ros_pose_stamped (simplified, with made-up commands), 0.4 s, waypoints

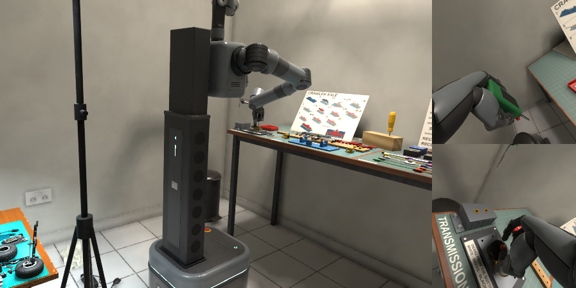R 521 134 847, 4 3 -100, 86 51 5, 12, tips 17 26 107, 26 66 109, 6 44 75, -13 40 67. L 646 401 1071, 0 0 -100, -100 -8 0, 36, tips 16 -18 123, 26 -70 124, 6 -70 125, -16 -87 121. Base. Camera -980 -1182 1135, 65 73 -21, 75 -66 5
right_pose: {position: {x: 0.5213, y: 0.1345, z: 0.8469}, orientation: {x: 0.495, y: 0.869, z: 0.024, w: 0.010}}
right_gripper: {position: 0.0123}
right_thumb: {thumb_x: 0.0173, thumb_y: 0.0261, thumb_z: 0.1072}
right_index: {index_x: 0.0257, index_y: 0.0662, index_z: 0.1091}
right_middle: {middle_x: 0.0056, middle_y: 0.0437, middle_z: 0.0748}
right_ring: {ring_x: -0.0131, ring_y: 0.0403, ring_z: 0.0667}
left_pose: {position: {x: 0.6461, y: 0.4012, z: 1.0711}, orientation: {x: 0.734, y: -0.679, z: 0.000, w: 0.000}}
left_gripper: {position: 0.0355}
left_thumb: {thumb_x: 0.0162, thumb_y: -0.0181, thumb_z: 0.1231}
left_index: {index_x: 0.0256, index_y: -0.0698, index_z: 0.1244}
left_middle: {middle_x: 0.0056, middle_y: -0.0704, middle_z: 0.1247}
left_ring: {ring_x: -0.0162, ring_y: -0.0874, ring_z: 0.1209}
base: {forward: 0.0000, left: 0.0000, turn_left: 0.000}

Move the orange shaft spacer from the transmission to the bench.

right_pose: {position: {x: 0.5211, y: 0.1341, z: 0.8471}, orientation: {x: 0.495, y: 0.869, z: 0.024, w: 0.010}}
right_gripper: {position: 0.0042}
right_thumb: {thumb_x: 0.0173, thumb_y: 0.0301, thumb_z: 0.1082}
right_index: {index_x: 0.0255, index_y: 0.0585, index_z: 0.1091}
right_middle: {middle_x: 0.0056, middle_y: 0.0435, middle_z: 0.0749}
right_ring: {ring_x: -0.0132, ring_y: 0.0404, ring_z: 0.0662}
left_pose: {position: {x: 0.6454, y: 0.4016, z: 1.0726}, orientation: {x: 0.734, y: -0.679, z: 0.000, w: 0.000}}
left_gripper: {position: 0.0208}
left_thumb: {thumb_x: 0.0220, thumb_y: -0.0551, thumb_z: 0.1112}
left_index: {index_x: 0.0237, index_y: -0.0463, index_z: 0.1163}
left_middle: {middle_x: 0.0056, middle_y: -0.0550, middle_z: 0.1192}
left_ring: {ring_x: -0.0162, ring_y: -0.0871, ring_z: 0.1209}
